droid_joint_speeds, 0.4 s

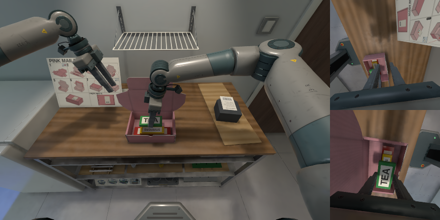R joints 95 15 -100 106 -87 68 1, 523 69 117, -1 20 -98, -100 0 1, 56. L joints 98 51 -86 98 -72 86 -42, 616 251 246, 0 -31 -95, 100 0 0, 36. Torso joints 681. Base. Head 0 47. Camera 137 2 605, 68 0 -73, 0 -100 0

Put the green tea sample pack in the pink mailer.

[0.00, 0.00, 0.00, -0.01, 0.00, 0.00, 0.00, 0.61, 0.00, 0.00, 0.00, 0.00, 0.00, 0.00, 0.00, 0.72, 0.000, 0.000, 0.000, 0.000, 0.00, 0.00]
